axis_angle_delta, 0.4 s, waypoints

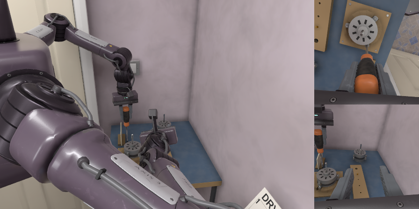R 463 -18 295, 66 71 -27, 75 -60 26, 44. L 478 279 212, 2 1 -100, -96 29 -1, 29. Base. Camera 48 -554 707, 54 73 -42, 81 -59 1

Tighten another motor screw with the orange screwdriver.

right position: 0.0 0.0 0.0
left position: 0.0 0.0 0.7; rotation: -0.02 0.00 1.00 25.8; gripper: 0.1
base: 0.0 0.0 0.0
